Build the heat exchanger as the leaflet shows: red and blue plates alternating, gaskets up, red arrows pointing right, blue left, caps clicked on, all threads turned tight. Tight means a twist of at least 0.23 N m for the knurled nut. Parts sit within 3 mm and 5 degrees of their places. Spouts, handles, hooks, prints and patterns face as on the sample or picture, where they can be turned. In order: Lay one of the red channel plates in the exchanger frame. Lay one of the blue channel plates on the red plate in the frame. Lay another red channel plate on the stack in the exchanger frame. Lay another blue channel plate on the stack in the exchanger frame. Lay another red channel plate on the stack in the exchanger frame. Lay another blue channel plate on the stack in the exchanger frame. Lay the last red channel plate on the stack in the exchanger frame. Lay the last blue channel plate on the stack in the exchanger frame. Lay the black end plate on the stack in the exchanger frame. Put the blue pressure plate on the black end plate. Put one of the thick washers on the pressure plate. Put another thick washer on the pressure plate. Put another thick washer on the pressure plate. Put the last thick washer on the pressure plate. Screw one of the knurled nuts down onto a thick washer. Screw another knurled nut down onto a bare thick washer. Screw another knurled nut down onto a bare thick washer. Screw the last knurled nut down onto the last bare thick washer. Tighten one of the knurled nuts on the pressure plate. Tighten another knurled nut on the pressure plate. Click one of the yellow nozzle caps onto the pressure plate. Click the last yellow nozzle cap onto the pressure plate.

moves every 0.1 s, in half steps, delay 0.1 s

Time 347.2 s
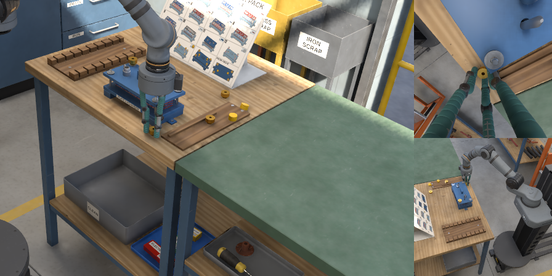C534 R484730598500600499555500584026e438620605

hold
R500488500
R500474500
R500452500
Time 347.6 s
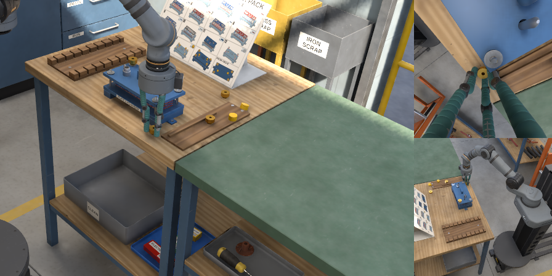C534 R484728598500600499555500584026e438619605

R500434500500496500500
R500418500499484502500
R500412500499468502500
R501420502501450502500
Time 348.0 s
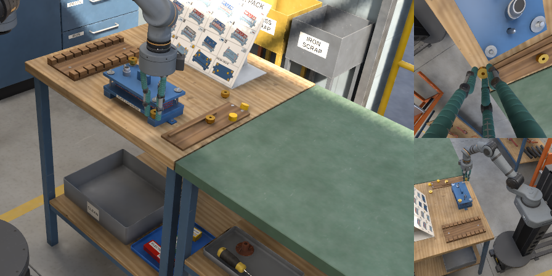C534 R484713598500600499547501588026e434612605

R500436506501436502500
R500458508500426500500
R499478510500420500500
R500492515501418502500
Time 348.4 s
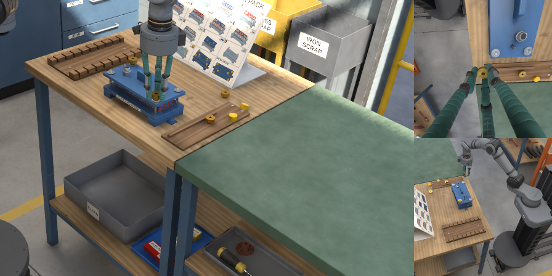C534 R484700599501600499498501600026e429606605

R502500515499418502500
R502502515500416500500
R499502516500416500500e497502495
R497500516502418501500
